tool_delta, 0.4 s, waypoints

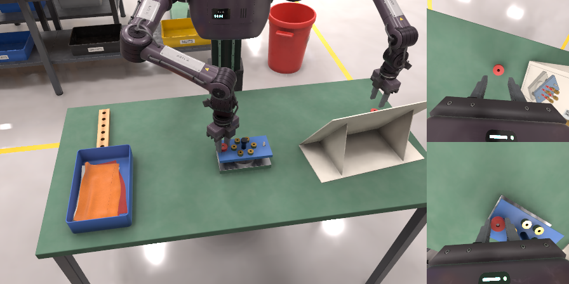R 20 922 880, -1 100 1, 73 0 68, 30. L 658 937 1145, 0 100 0, 31 0 -95, 46. Base. Camera 1872, -1 72 70, 100 1 0

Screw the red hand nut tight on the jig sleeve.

R500500500500500500515 L500500500500500500500 B500500500
